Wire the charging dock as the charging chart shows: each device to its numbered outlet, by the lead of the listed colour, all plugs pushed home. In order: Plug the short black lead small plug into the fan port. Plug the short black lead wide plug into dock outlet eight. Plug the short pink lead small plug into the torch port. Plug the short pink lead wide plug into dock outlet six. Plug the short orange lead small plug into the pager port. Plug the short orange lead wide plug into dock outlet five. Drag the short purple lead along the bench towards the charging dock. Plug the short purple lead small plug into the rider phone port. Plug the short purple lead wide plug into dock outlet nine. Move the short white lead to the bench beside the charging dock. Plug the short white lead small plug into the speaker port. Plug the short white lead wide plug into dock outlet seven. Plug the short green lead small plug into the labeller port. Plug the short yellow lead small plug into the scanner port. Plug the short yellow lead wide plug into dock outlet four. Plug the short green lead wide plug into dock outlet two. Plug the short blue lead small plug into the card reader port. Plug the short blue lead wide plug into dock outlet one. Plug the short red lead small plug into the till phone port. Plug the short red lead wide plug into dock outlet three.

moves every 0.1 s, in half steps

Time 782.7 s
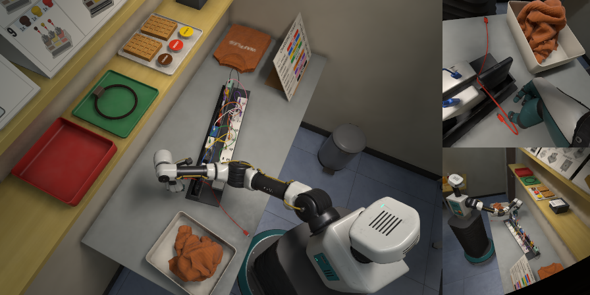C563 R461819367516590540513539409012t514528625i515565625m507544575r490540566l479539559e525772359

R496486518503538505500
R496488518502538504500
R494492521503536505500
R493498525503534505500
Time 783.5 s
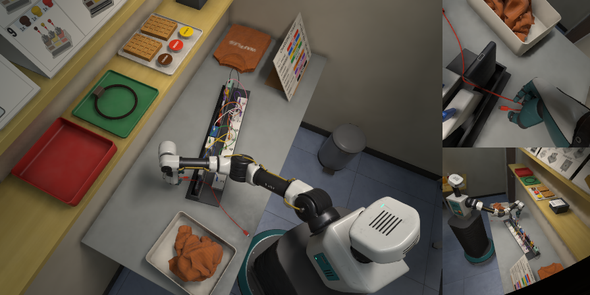C563 R459823376526590535474541413012t514528625i515565625m507544575r490540566l479539559e528769364

R511544509
R510538503
R507522501
R506506499
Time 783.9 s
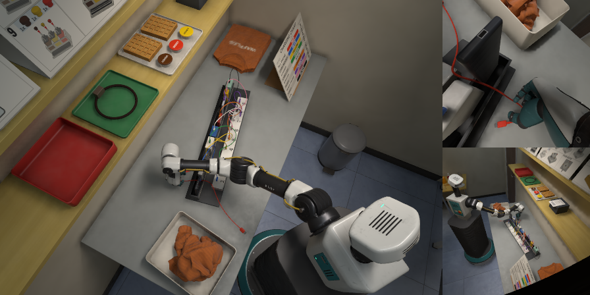C563 R461831377526590535474541413012t514528625i515565625m507544575r490540566l479539559e528772362

hold
hold
hold
hold
hold
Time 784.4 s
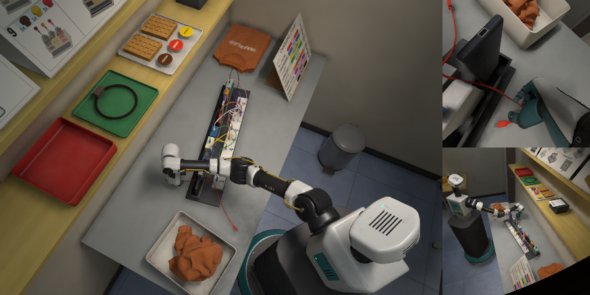C563 R461831377526590535474541413012t514528625i515565625m507544575r490540566l479539559e528772363

R502478494
R502458488
R501446486
R501446486
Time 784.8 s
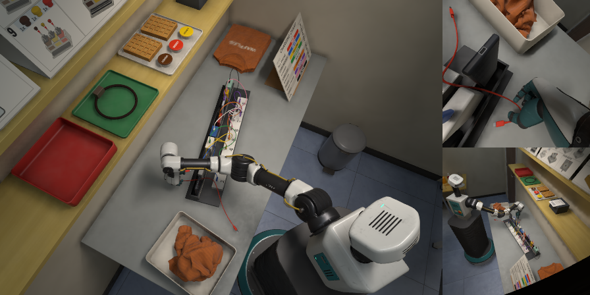C563 R460824375525590535474541413012t514528625i515565625m507544575r490540566l479539559e529770365

R501448483
R499448482
R499450482
R498454483
